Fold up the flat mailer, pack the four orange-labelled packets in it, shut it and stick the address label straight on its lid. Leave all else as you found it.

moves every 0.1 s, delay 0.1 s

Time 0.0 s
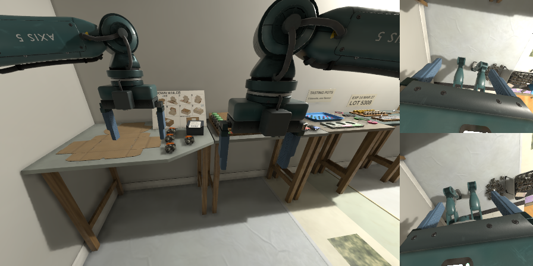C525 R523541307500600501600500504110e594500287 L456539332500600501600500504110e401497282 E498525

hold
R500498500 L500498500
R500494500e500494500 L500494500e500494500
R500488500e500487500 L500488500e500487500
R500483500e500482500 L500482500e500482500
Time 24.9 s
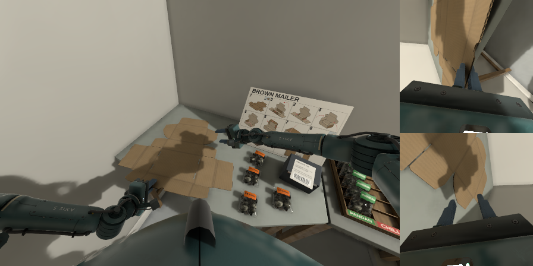C542 R520623383437553556460415535050e597559300 L448635323519556581487583446006e375563273 E500543

L499505497
hold
L499505497
L499505496
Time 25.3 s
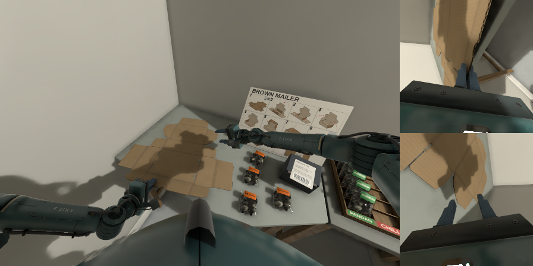C542 R520623383437553556460415535050e597559300 L448634323519554582487584447004e374563273 E500543

L499504496
hold
L499504497
hold
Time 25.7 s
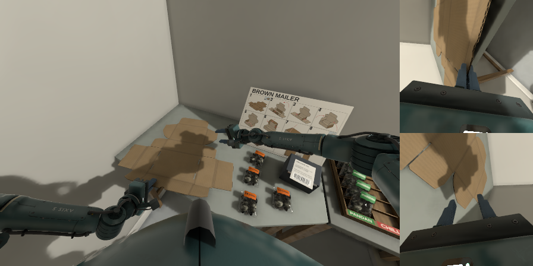C542 R520623383437553556460415535050e597559300 L448634323519554582487584447003e374563273 E500543

L499503497
hold
L499502498495500501500
L499500499493500501500
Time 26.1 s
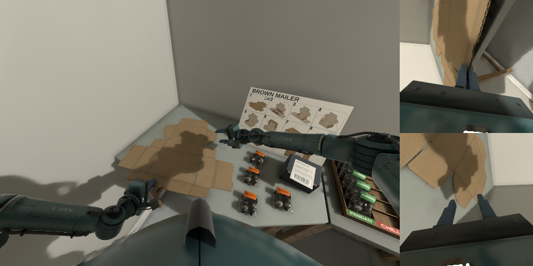C542 R520623383437553556460415535050e597559300 L448633323519555581487583446003e374563273 E500543

L499499501488500502500
L500498504480500504500
L501497506474500506500
L501497507472499506500
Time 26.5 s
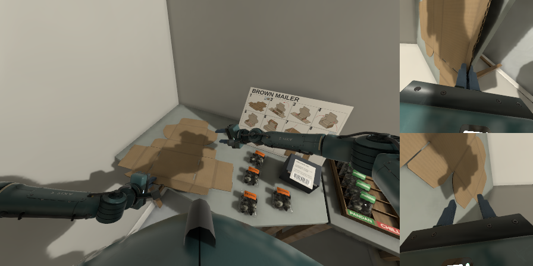C542 R520623383437553556460415535050e597559300 L448632324516572568483570430003e374557275 E500543

L502498507471499506500e515470530
L501499508471500506500
L501500509471500507500e520483527
L501501509470499507500e522499524
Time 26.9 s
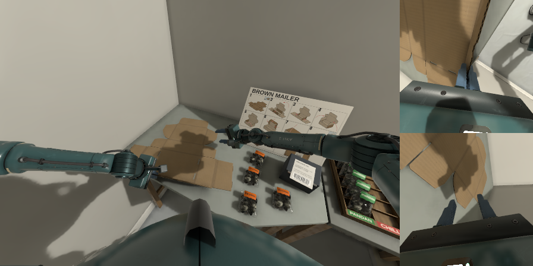C542 R520623383437553556460415535050e597559300 L448630328507594533478534409003e379545287 E500543

L501503510468499508500e531505529
L502504510466499508500
L502506510466500508500
L502507510468500508500
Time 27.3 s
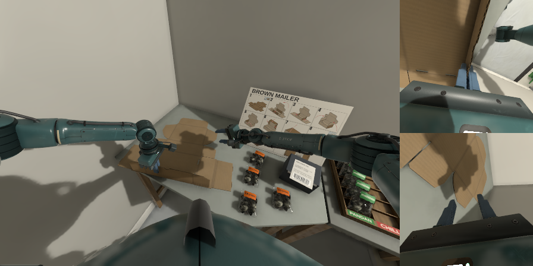C542 R520623383437553556460415535050e597559300 L449629332496599485477485404003e392545299 E500543

L502507509472500507500
L502507507478500506500
L502507506481500505500
L502507505483500505500
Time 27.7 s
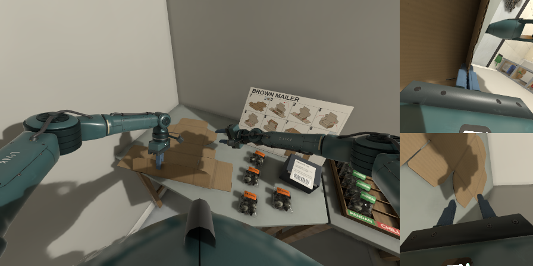C542 R520623383437553556460415535050e597559300 L450631336488584447481446418003e413552309 E500543

L502505503490500503500
L500503500499500501500
L499502497509500499500
L498500495516500497500e460480495
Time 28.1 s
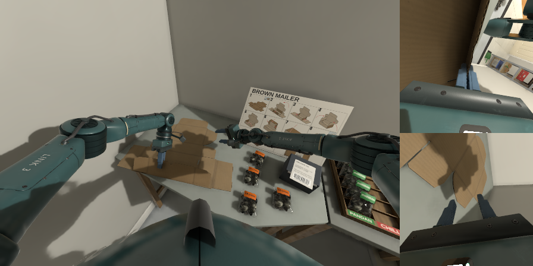C542 R520623383437553556460415535050e597559300 L450631337486578439482437424003e425558312 E500543

L498500493519500496500e455477490
L497500492522500495500
L496501490526500495500
L496502489529500495500
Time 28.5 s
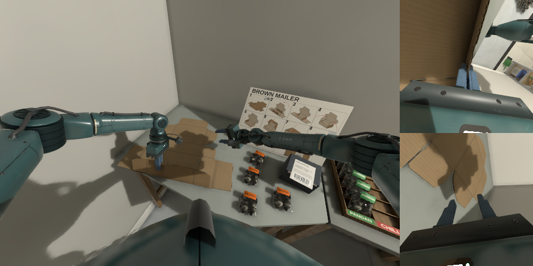C542 R520623383437553556460415535050e597559300 L450630334491594467479465409003e407548308 E500543

L495503488531500494500
L495501489529499489500
L492495492517498481500e455499458
L491490496506499477500e461498458
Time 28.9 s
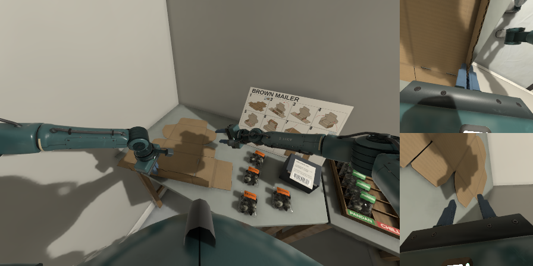C542 R520623383437553556460415535050e597559300 L448628330505599510477511403003e387543295 E500543

L494493499502499485500
hold
hold
hold
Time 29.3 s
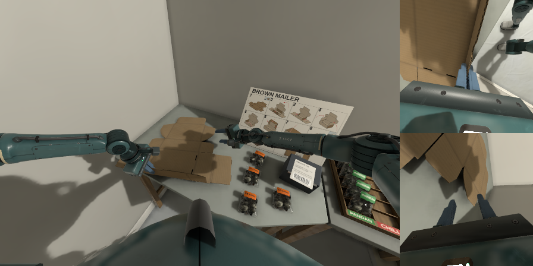C542 R520623383437553556460415535050e597559300 L446626329521597513481518403003e377543284 E500543

R492508514506500500500 L498499499499500495500
R486515527510500501500 L497498500498500493500
R486515526507501501500 L498499501
R487508521503501500500 L500500500499500497500
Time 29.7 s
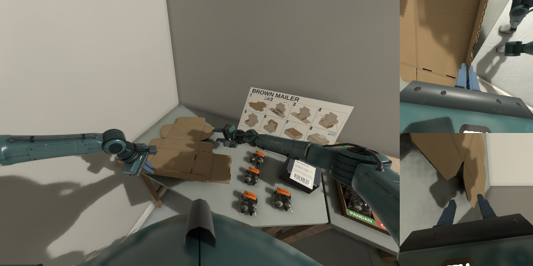C542 R517627390436548560461412528050e592569299 L445625329526596512481517403003e376543282 E500543

R484503516
R483502512
R489501507
R497500503
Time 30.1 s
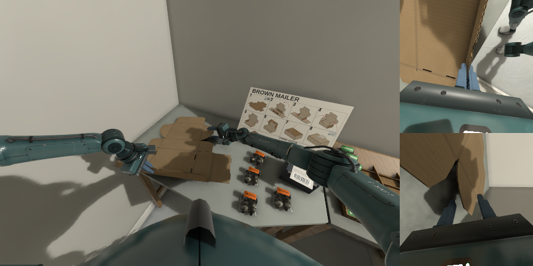C542 R510628396436547561461412527050e581575302 L445625329527596512481518403003e375543281 E500543

hold
hold
R500500500500500500460
R500500500500500500460
R500500500500500500460
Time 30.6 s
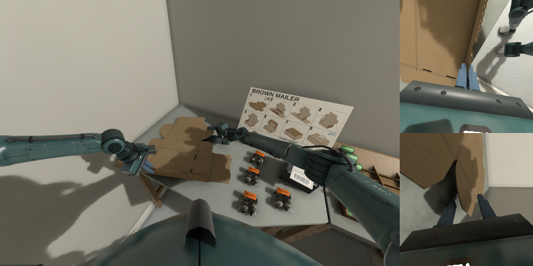C542 R510628397437547562461412527047e580575302 L445625329527596512481518403003e375543281 E500543

R500500500500500500462
hold
hold
hold
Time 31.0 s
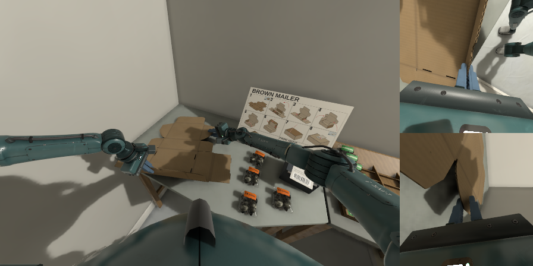C542 R510628397437547562461412527011e580575302 L445625329527596512481518403003e375543281 E500543

hold
R500501500501500500500 L501501499499499500500
R498492498511497499500 L503503498501499504500
R496481496522494499500 L505505497505499508500
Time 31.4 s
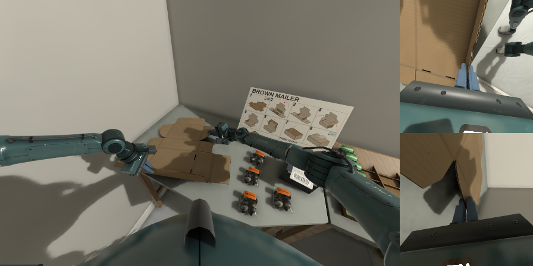C542 R510628396436545562461411524005e580576301 L445626329526596512481518403003e375543281 E500543

R495475493528492499500 L505506497508499510500
R495475489530490498500 L504507498510499509500
R496477484531489498500 L503507498512499506500
R496480479531488498500 L502507498514500505500
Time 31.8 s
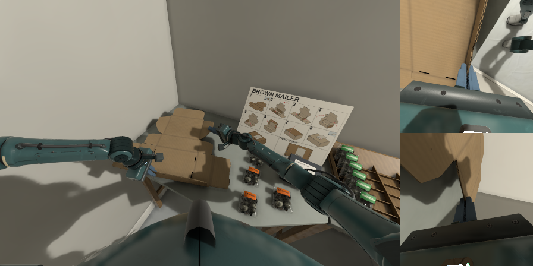C542 R509618394429521568459410485002e579592290 L447628327514597522481524405003e378544285 E500543

R494481474531487497500 L501507499515501504500
R492482471531486496500 L502508499515501502500
R488484468530486493500 L502509499515501500500
R487484465529487490500 L501509499515501499500
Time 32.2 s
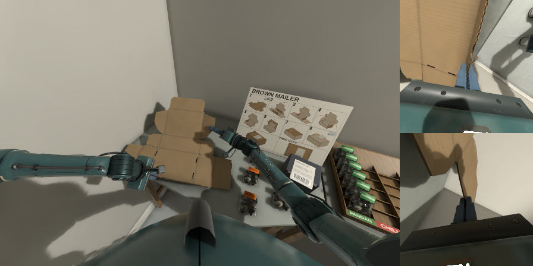C542 R509610385421494561460430441002e572602280 L447630326510591541481542411003e377549283 E500543

R486484463529487489500 L501509499515502498500
R486485462529487489500 L501509499514502497500
R486490461529488488500 L501509499514502497500
R486495461529488488500 L500509499514502497500
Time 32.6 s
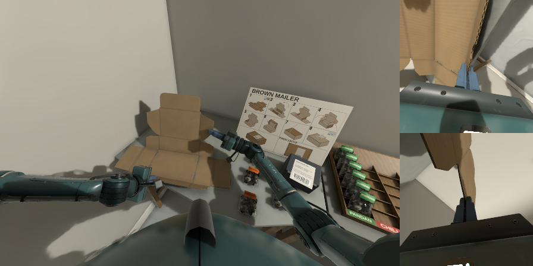C542 R506602370411484543463469412002e573605274 L447631324513578561483563424003e374555276 E500543

R486501461528489487500 L500509499513502497500e500513492
R486505461528490486500 L500509499512502497500
R487509461528490485500 L500509499511502498500
R487511461528489484500 L500508499509502499500
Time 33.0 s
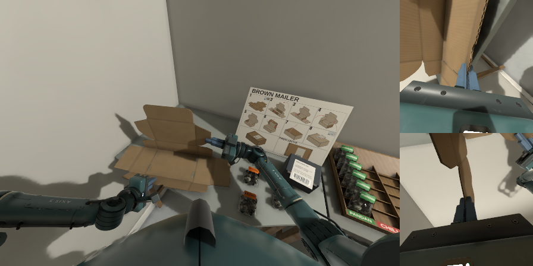C542 R502602354404485525473517405002e575607268 L447633323517561577487579440003e373562271 E500543

R487515464527489484500 L500508499507502499500
R487521466527490485500 L500507500506502499500
R487526468527491485500 L500507500504501500500
R487528470526491485500 L501507500503501500500
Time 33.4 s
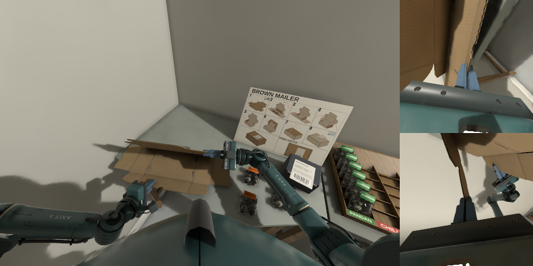C542 R499608339400499509492559420002e579608263 L447634322519549585490587452003e373566269 E500543

R488524476521492487500 L501506500502501501500
R489520482513493490500
R491511490500496496500 L502504501498501501500
R493501498488499501500 L502504501496501501500
